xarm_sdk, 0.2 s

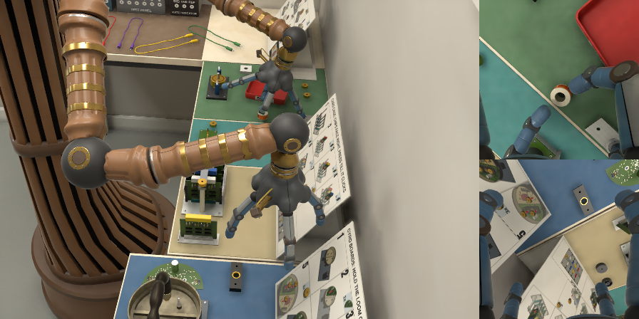R 445 -680 1013, 0 0 -100, 0 100 0, 195, tips 0 -110 179, 109 0 179, 0 109 179, -109 0 179. L 594 5 846, -28 10 -95, 34 94 0, 44, tips 0 32 163, 146 0 158, 0 -32 163, -147 0 156. Base. Camera 143 -1465 1973, 19 72 -67, 98 -21 5
right.set_servo_cartesian([445.2, -679.6, 1012.8, -180.0, 0.0, 180.0])
right.set_gripper_position(850)
right.move_thumb(0.0, -109.6, 178.9)
right.move_index(109.4, 0.0, 179.0)
right.move_middle(0.0, 109.4, 179.0)
right.move_ring(-109.4, 0.0, 179.0)
left.set_servo_cartesian([593.7, 5.4, 845.9, -179.7, -17.5, 159.9])
left.set_gripper_position(191)
left.move_thumb(0.0, 32.0, 162.9)
left.move_index(146.0, 0.1, 157.6)
left.move_middle(0.2, -31.6, 162.8)
left.move_ring(-147.4, 0.1, 156.1)
base.move(0.0, 0.0, 0.0)

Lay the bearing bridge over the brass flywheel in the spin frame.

right.set_servo_cartesian([445.0, -679.5, 1013.0, -179.9, 0.0, 180.0])
left.set_servo_cartesian([572.9, 9.9, 846.0, -179.8, -17.8, 159.9])
left.move_thumb(0.0, 32.1, 162.9)
left.move_index(146.0, 0.1, 157.8)
left.move_middle(0.2, -31.6, 162.7)
left.move_ring(-146.1, 0.0, 157.4)
base.move(0.1, -0.2, 0.0)
